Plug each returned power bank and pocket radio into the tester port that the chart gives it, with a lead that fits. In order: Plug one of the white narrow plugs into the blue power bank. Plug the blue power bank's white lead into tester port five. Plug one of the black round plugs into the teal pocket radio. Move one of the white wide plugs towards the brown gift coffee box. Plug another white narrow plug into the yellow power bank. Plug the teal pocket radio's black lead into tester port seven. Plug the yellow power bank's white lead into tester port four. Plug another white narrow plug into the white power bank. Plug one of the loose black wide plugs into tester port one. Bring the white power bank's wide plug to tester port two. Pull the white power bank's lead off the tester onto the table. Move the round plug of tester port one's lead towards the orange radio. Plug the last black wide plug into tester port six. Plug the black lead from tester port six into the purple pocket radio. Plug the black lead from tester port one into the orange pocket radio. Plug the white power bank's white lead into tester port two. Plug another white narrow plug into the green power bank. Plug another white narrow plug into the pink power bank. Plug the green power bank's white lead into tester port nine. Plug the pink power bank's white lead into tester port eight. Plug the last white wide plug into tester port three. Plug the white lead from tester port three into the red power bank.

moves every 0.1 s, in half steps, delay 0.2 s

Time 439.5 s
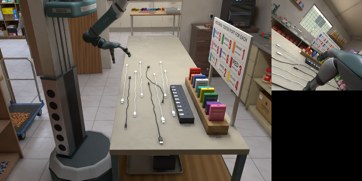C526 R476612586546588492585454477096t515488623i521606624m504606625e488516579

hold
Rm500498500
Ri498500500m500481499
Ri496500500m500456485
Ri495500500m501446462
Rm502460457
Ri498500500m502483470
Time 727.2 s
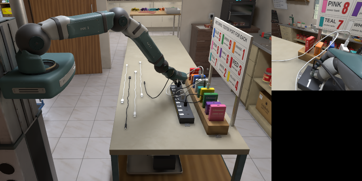C526 R563644558505585553600494500002t516534625i516557626m506545563e482539494

R498514500t503536483
R498510499t502526489i505474487m500499501
R498510499t500507497i501494496m500499504
Rt499492500i499510499m500499506
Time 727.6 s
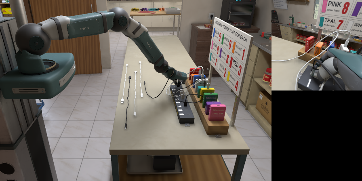C526 R563644558505585553600495500003t516534625i516558626m506545563e482538494

R498508500t499490500i499511500m500499509
R500502498t499489500i499511500
R500484492500500500500t500495500i500505500m500499504
R500470485500502500500t500499500i500501500m500500502
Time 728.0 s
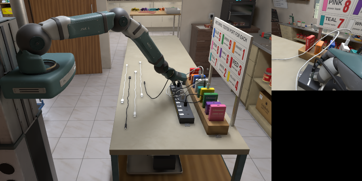C526 R563645558504585552600495500016t515525624i515569625m506544573e482539494

R502454485i500499500
R500444484500502500500
R497428480
R497414478498500500500
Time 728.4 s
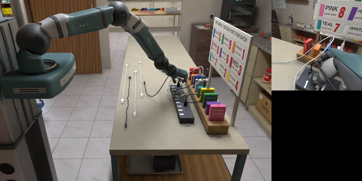C526 R563636555505585552600495498018t515524624i515570625m506543575e481529492

R491404473492496500500
R482402469487492499500
R467408459483488498500
R454420448479484497500
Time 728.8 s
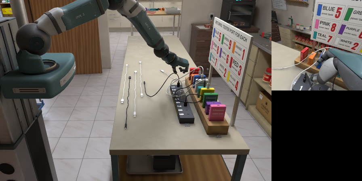C526 R561616549505587548600494501017t515524624i515570625m506543575e477511488

R444444432477484498500
R435468421477486498500
R432486416479486499500
R429498415479488499500
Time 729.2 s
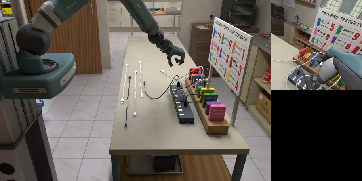C526 R549604534503594535599492512017t515524624i515570625m506543575e468493480

R429506413480488501500
R431510412480490501500
R431512412482492500500
R431516412484492500500
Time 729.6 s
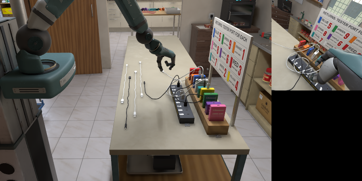C526 R534604515502598521597493521017t515524624i515570625m506543575e461483472

R431520414484492502500
R433522414484494502500
R436522415484496502500
R439520420486496501500
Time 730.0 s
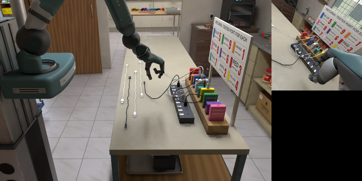C526 R519608496501600509596496527017t515524624i515570625m506543575e456477466

R451518434488498503500
R465514449490500502500
R480508470
hold
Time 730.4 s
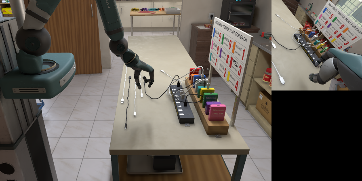C526 R508611482500600501596499529017t515524624i515570625m506543575e455476461

hold
hold
R500500500 B500500498
B499500493
B497500487
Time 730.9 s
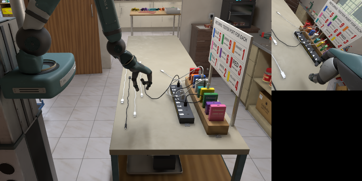C526 R507612481500600500596500529017t515524624i515570625m506543575e454475461

B496500480
B495500473
B493500466
B492500460
